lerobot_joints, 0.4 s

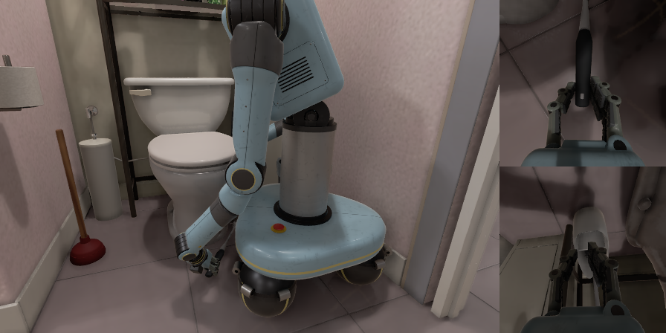R joints -7 31 96 3 -57 85, 295 -498 164, 13 -36 -92, 93 36 -1, 20. L joints 26 -5 42 38 -55 59, 316 64 26, -12 -57 -81, -99 11 7, 27. Torso joints 20. Camera 56 823 700, 15 -93 -33, -99 -16 0
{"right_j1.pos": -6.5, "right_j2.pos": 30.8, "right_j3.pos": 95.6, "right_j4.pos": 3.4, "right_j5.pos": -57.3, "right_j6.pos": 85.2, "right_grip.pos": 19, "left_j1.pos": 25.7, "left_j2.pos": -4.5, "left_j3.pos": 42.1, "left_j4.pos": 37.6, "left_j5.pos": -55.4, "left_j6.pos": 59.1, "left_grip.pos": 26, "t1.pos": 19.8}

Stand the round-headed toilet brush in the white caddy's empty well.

{"right_j1.pos": -6.5, "right_j2.pos": 30.7, "right_j3.pos": 95.6, "right_j4.pos": 3.4, "right_j5.pos": -57.3, "right_j6.pos": 85.2, "right_grip.pos": 19, "left_j1.pos": 25.0, "left_j2.pos": 2.4, "left_j3.pos": 43.3, "left_j4.pos": 44.5, "left_j5.pos": -59.1, "left_j6.pos": 55.0, "left_grip.pos": 0, "t1.pos": 19.8}
